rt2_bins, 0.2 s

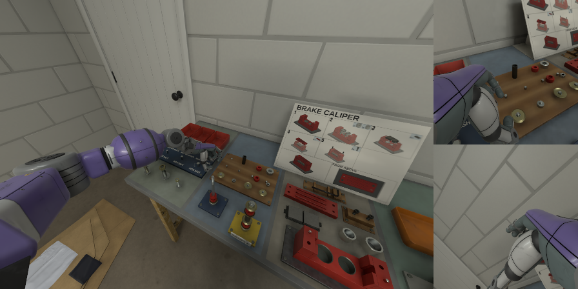R 459 -226 468, 37 92 -9, 91 -35 21, 96, tips 15 -12 123, 21 106 124, 4 106 125, -13 107 122. L 543 173 61, -15 -48 -86, -94 33 -2, 23, tips 17 -20 107, 16 -73 108, 6 -43 74, -10 -40 66. Base. Camera 142 28 523, 73 26 -63, 33 -94 0

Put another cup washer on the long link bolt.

0 128 128 128 128 128 128 0 128 128 128 128 128 128 128 128 128 128 128 128 130 128 128 128 128 128 193 128 128 128 128 128 128 128 128 128 128 128 128 128 128 128
